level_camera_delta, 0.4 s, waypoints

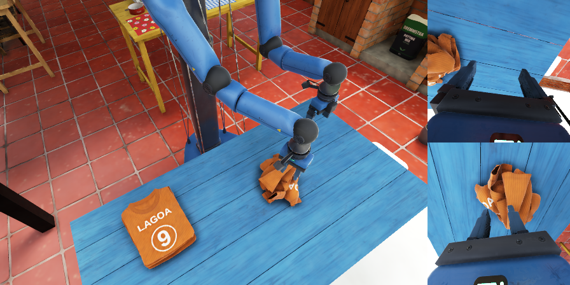R 220 767 450, 0 100 0, -75 0 66, 40. L 369 751 682, 0 100 0, 84 0 54, 94. Base. Camera 1676, -6 79 61, 100 7 0

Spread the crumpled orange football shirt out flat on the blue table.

R502526501501501500487 L500500500 B500500500
